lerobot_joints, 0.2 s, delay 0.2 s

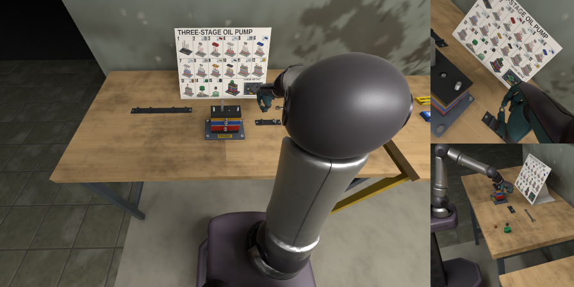R joints -24 15 -37 107 44 32 -53, 546 -21 97, 1 0 -100, 98 19 1, 3, tips 18 33 106, 18 59 108, 6 43 67, -10 42 60, -21 40 54. Torso joints 569. Camera 14 155 594, 57 1 -82, 2 -100 0
{"j1.pos": -23.6, "j2.pos": 15.0, "j3.pos": -37.5, "j4.pos": 107.1, "j5.pos": 44.0, "j6.pos": 32.1, "j7.pos": -53.2, "grip.pos": 4, "thumb_x.pos": 17.5, "thumb_y.pos": 33.0, "thumb_z.pos": 106.4, "index_x.pos": 18.1, "index_y.pos": 59.5, "index_z.pos": 107.9, "middle_x.pos": 6.3, "middle_y.pos": 43.5, "middle_z.pos": 67.1, "ring_x.pos": -10.1, "ring_y.pos": 41.8, "ring_z.pos": 59.8, "little_x.pos": -21.4, "little_y.pos": 40.0, "little_z.pos": 54.1, "t1.pos": 568.8}

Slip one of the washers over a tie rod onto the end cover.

{"j1.pos": -27.2, "j2.pos": 8.6, "j3.pos": -34.3, "j4.pos": 99.6, "j5.pos": 36.1, "j6.pos": 46.8, "j7.pos": -54.8, "grip.pos": 1, "thumb_x.pos": 17.6, "thumb_y.pos": 35.1, "thumb_z.pos": 105.5, "index_x.pos": 18.1, "index_y.pos": 57.4, "index_z.pos": 107.0, "middle_x.pos": 6.3, "middle_y.pos": 43.5, "middle_z.pos": 67.6, "ring_x.pos": -10.3, "ring_y.pos": 41.9, "ring_z.pos": 59.8, "little_x.pos": -20.9, "little_y.pos": 39.9, "little_z.pos": 54.4, "t1.pos": 568.8}
